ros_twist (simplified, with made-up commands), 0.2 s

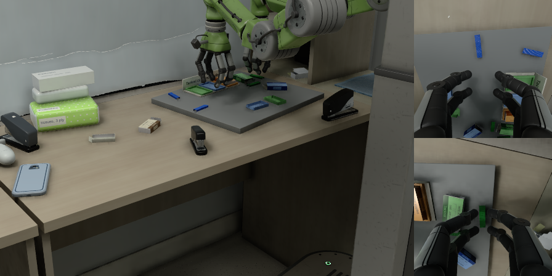R 548 -237 50, -1 0 -100, 4 -100 0, 15, tips 18 -16 146, 18 15 147, -18 15 147, -18 -16 147. L 480 60 91, 0 0 -100, 100 -9 0, 41, tips 18 29 147, 18 -28 147, -18 -28 147, -18 28 146. Base. Camera -645 1334 625, 62 -68 -39, -74 -67 1

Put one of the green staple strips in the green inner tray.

right_twist: {linear: {x: 0.002, y: 0.000, z: -0.041}, angular: {x: 0.01, y: -0.02, z: 0.00}}
right_gripper: {position: 0.015}
right_thumb: {thumb_x: 0.000, thumb_y: 0.000, thumb_z: 0.000}
right_index: {index_x: 0.000, index_y: 0.000, index_z: 0.000}
right_middle: {middle_x: 0.000, middle_y: 0.000, middle_z: 0.000}
right_ring: {ring_x: 0.000, ring_y: 0.000, ring_z: 0.000}
left_twist: {linear: {x: 0.000, y: 0.000, z: 0.000}, angular: {x: 0.00, y: 0.00, z: 0.00}}
left_gripper: {position: 0.041}
left_thumb: {thumb_x: 0.000, thumb_y: 0.000, thumb_z: 0.000}
left_index: {index_x: 0.000, index_y: 0.000, index_z: 0.000}
left_middle: {middle_x: 0.000, middle_y: 0.000, middle_z: 0.000}
left_ring: {ring_x: 0.000, ring_y: 0.000, ring_z: 0.000}
cmd_vel: {linear: {x: 0.000, y: 0.000}, angular: {z: 0.00}}
